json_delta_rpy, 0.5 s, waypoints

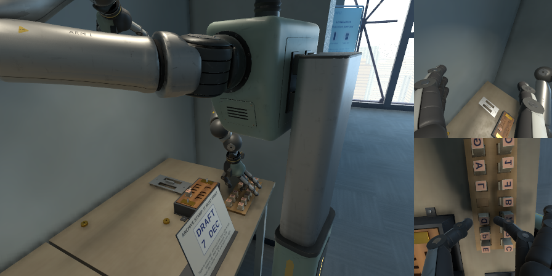R 227 -149 839, 3 -17 -98, -98 -20 1, 38, tips 0 -28 144, 23 102 129, 0 27 147, -23 103 129. L 491 137 1457, 67 -60 -43, -67 -74 -1, 126, tips 0 76 145, 23 -74 147, 0 -74 147, -23 -74 147. Base. Camera -237 598 1423, 59 -71 -37, -77 -63 -3

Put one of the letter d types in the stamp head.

{"right": {"position": {"x": -1.3, "y": 4.3, "z": -21.7}, "grip": 0.13, "thumb": {"thumb_x": 0.0, "thumb_y": 10.9, "thumb_z": 0.4}, "index": {"index_x": 0.0, "index_y": 0.1, "index_z": -0.1}, "middle": {"middle_x": 0.0, "middle_y": -10.5, "middle_z": 0.0}, "ring": {"ring_x": 0.0, "ring_y": 0.3, "ring_z": -0.3}}, "left": {"position": {"x": 0.0, "y": 0.0, "z": 0.1}, "rotation": {"roll": 0.1, "pitch": -0.1, "yaw": 0.0}}}
